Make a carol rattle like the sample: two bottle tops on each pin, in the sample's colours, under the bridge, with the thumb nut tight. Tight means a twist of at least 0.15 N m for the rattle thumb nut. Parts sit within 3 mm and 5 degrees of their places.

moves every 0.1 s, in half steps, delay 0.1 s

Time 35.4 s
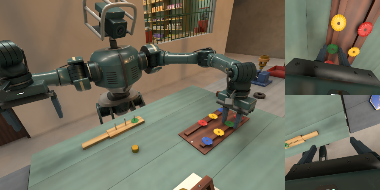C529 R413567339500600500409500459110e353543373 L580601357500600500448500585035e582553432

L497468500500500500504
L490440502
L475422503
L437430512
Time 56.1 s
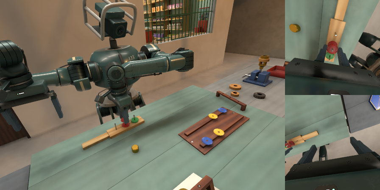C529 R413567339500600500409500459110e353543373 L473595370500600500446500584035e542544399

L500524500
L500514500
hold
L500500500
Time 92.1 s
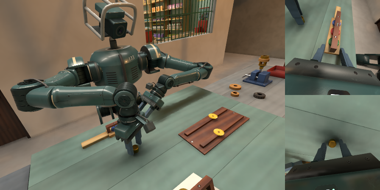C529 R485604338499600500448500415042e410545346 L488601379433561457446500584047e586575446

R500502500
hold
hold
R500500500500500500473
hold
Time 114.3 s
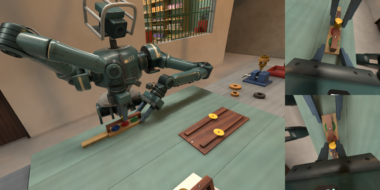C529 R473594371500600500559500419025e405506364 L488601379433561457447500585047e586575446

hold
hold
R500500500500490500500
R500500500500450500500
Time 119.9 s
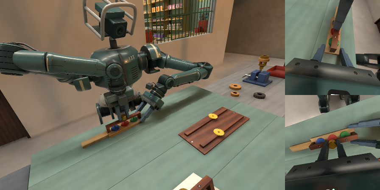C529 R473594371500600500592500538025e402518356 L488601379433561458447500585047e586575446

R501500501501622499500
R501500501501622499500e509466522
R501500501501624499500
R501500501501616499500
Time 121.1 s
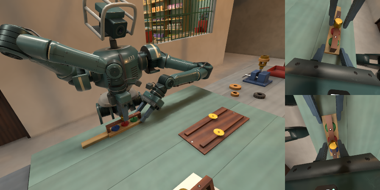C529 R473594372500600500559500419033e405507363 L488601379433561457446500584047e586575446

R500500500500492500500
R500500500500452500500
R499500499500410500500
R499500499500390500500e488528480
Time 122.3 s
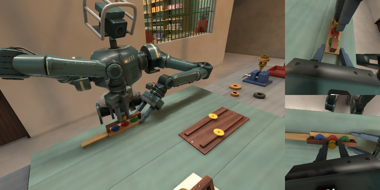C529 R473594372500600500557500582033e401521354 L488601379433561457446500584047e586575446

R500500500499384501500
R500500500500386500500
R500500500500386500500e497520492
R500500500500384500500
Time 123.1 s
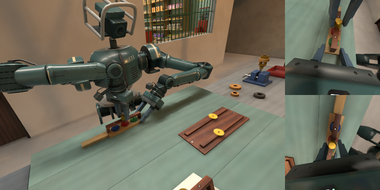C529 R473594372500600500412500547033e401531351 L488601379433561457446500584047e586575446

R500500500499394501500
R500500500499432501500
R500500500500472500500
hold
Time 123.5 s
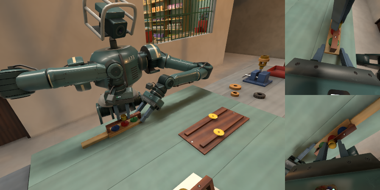C529 R473594372500600500401500488033e401535349 L488601379433561457446500584047e586575446

hold
R500500500500502500480
hold
hold
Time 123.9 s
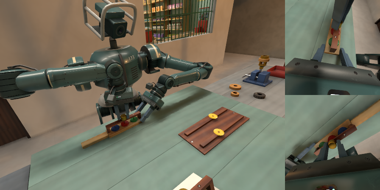C529 R473594372500600500401500487026e401535349 L488601379433561457446500584047e586575446

hold
R500500500500508500500e500492503
R500500500500546500500e502486504
R500500500500588500500
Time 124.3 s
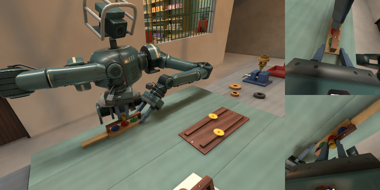C529 R473594372500600500400500493025e401534349 L488601379433561457446500584047e586575446

R500500500501610499500
R500500500501614499500e499478507
R500500500501614499500
R500500500501614499500
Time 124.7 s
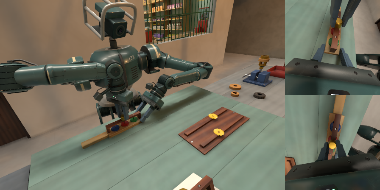C529 R473594372500600500424500566025e401531350 L488601379433561457446500584047e586575446

R500500500501614499500e502478510
R499500501501614499500
R499500501501614499500
R499500501501614499500e503476511
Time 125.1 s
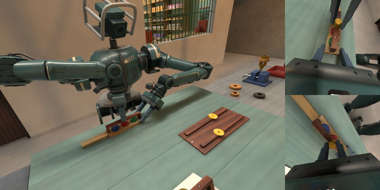C529 R473594372501600500498500600025e401526352 L488601379433561457446500584047e586575446

R500500500503614500500
R500500503503616500500
R501500501501616499500
R500500503501614499500e505472515
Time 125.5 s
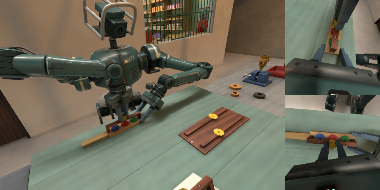C529 R473594372500600500573500569025e401521354 L488601379433561458447500585047e586575446

R501500501501614499500
R501500501501614499500
R501502501501614499500e506470517
R501502501501606499500
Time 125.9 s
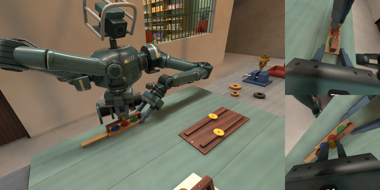C529 R473594371500600499600500493025e402516358 L488601379433561457447500585047e586575446

R501502501501568499500
R501502501501526499500
hold
hold
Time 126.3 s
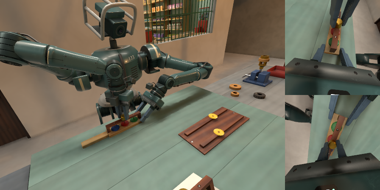C529 R473594372500600500589500454025e403512360 L488601379433561458447500585047e586575446

R500500500500500500500
hold
hold
hold
R500500500500500500515 L500500500500498500515
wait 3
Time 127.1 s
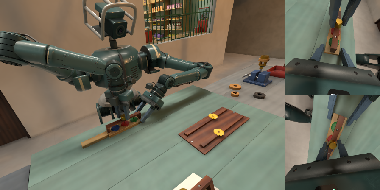C529 R473594372500600500589500454036e403512360 L488601379433561457446500584058e586575446

R500494500 L501498501
R500480500 L507490504
R499458499 L517476511
R489428495 L530458518
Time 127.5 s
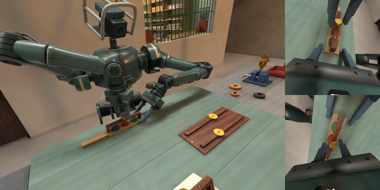C529 R473592372500600500589500454040e403511360 L489600380433561457446500584062e586574446

R474406487 L542440523
R457404476 L547424528
R451420473 L549418530
R461446477 L543424527
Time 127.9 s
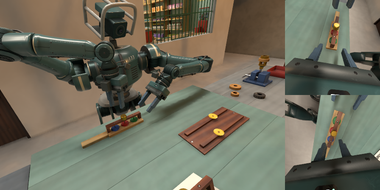C529 R468574369500600500589500454040e393508365 L497588385433561457446500584062e590567456

R477470486 L533438520
R490488493 L523458514
L513476507
L506490503
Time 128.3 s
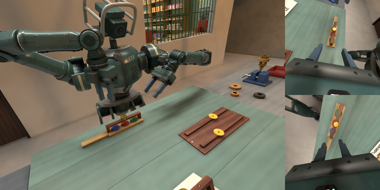C529 R462566365500600500589500454040e386508367 L504575390433561457446500584062e592561464

hold
hold
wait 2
L500502497
hold
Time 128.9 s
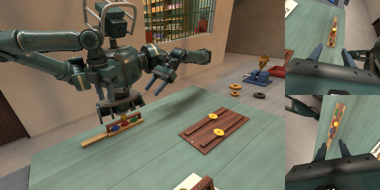C529 R462566365500600500589500454040e386508367 L505574390433561457446500584062e592561465

hold
hold
hold
hold
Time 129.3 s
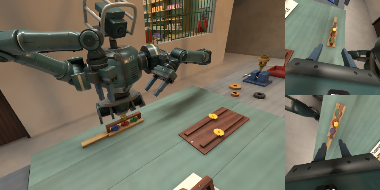C529 R462566365500600500589500454040e386508367 L505574390433561457446500584062e592561465

hold
hold
hold
hold
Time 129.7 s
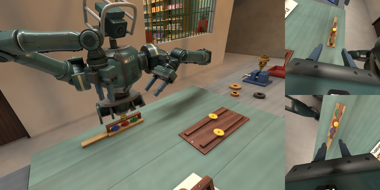C529 R462566365500600500589500454040e386508367 L505574390433561457446500584062e592561465

done
